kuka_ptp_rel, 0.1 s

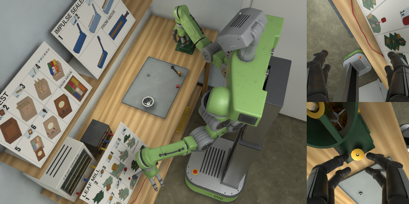R joints 35 -1 70 44 119 150 -62, 459 -458 129, 0 2 -100, -83 56 1, 38, tips 18 -27 147, 18 27 147, -18 25 146, -18 -25 146. L joints 48 -38 92 63 106 164 -157, 310 451 148, 0 0 -100, 82 -58 0, 126, tips 18 74 147, 18 -74 147, -18 -74 147, -18 74 147. Torso joints 753. Base. Camera 37 808 1580, 25 -46 -85, -93 -36 -8

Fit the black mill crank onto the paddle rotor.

R: PTP_REL {A1 0.12, A2 0.44, A3 0.93, A4 -0.77, A5 -0.85, A6 0.79, A7 -0.10}
R: GRIP(36.4)
